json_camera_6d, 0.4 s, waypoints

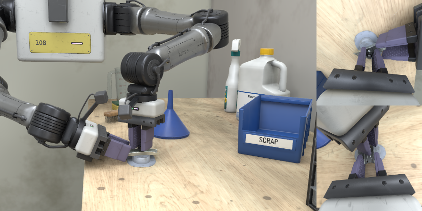R -82 102 782, 89 37 26, 20 19 -96, 26. L -40 88 788, -2 98 19, -89 -11 44, 19. Camera 277, 2 -98 -19
{"right": {"position": [-0.082, 0.102, 0.782], "rotation": [0.406, -0.909, -0.096, 0.198, 0.190, -0.962], "gripper": 0.026}, "left": {"position": [-0.040, 0.088, 0.788], "rotation": [-0.457, 0.158, -0.875, -0.889, -0.108, 0.444], "gripper": 0.019}}

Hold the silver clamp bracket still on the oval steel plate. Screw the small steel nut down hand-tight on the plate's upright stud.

{"right": {"position": [-0.082, 0.102, 0.782], "rotation": [0.406, -0.909, -0.097, 0.196, 0.190, -0.962], "gripper": 0.022}, "left": {"position": [-0.040, 0.088, 0.788], "rotation": [0.441, 0.180, -0.879, -0.897, 0.064, -0.436], "gripper": 0.019}}
